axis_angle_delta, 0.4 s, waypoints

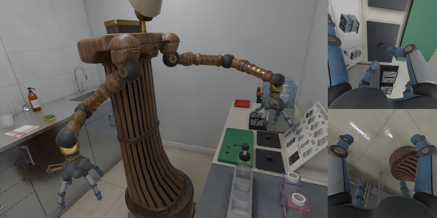R 3 -616 57, 0 0 -100, 0 100 0, 195, tips 0 -110 179, 109 0 179, 0 109 179, -109 0 179. L 766 263 128, -2 -5 -100, -57 -82 6, 44, tips 0 32 178, 146 0 158, 0 -31 179, -146 0 157. Base. Camera 726 -983 695, -49 80 -36, 87 49 -9

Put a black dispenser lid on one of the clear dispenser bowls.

right position: 0.0 0.0 0.0; rotation: -0.15 0.99 -0.04 0.1; thumb: 0.0 0.0 0.0; index: 0.0 0.0 0.0; middle: 0.0 0.0 0.0; ring: 0.0 0.0 0.0
left position: 0.0 0.1 -8.4; rotation: 0.14 -0.09 -0.99 21.2; gripper: 4.4; thumb: 0.0 0.0 0.0; index: -0.1 0.0 0.0; middle: 0.0 0.0 0.0; ring: 0.0 0.0 0.0
base: 0.0 0.0 0.0
